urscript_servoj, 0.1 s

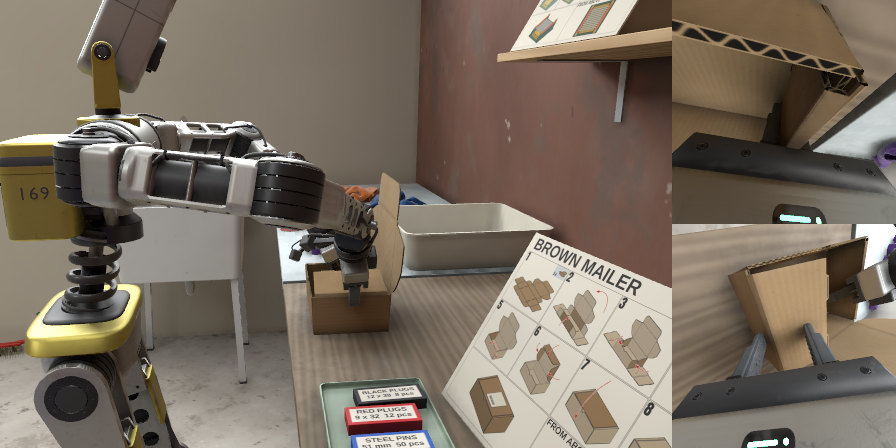R joints 87 33 -107 95 99 -38 62, 474 -17 95, 13 56 -82, 7 82 57, 54. L joints 88 40 -119 98 56 -49 70, 516 190 24, 42 -3 -91, 10 99 2, 9. Torso joints 473. Base. Camera 227 -1050 484, 20 95 -23, 98 -20 0
servoj([1.5216, 0.5731, -1.8737, 1.6598, 1.7240, -0.6621, 1.0762]) # right
rq_move(131) # right
servoj([1.5295, 0.7029, -2.0743, 1.7043, 0.9805, -0.8551, 1.2177]) # left
rq_move(234) # left
set_torso([0.473])
set_base([0.000, 0.000, 0.0000])

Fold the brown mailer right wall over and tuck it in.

servoj([1.6027, 0.4688, -1.9678, 1.6617, 1.5238, -0.7049, 1.3427]) # right
rq_move(122) # right
servoj([1.5073, 0.6865, -2.0872, 1.6858, 0.9359, -0.8608, 1.2460]) # left
rq_move(255) # left
set_torso([0.470])
